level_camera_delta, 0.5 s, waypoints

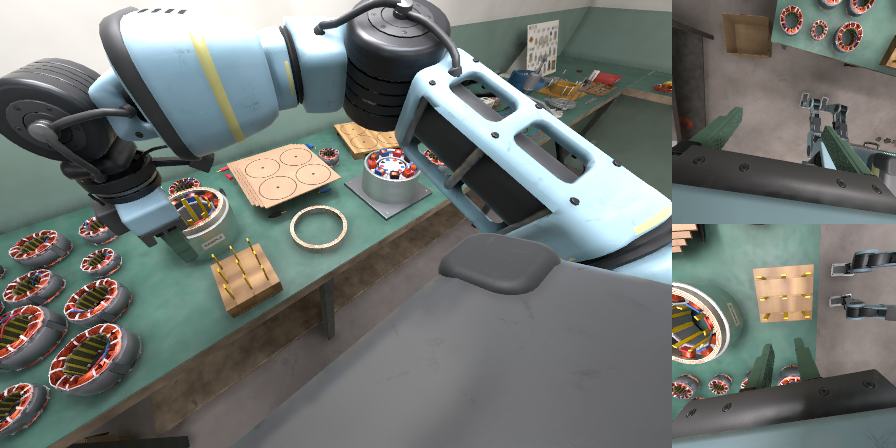R -244 291 213, 0 100 0, 69 0 -72, 29. L -438 30 -212, 0 100 0, 81 0 59, 110. Base. Head -36 48. Camera 464, 0 74 67, 100 0 0

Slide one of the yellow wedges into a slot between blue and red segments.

R559543577500517500494 L500500500
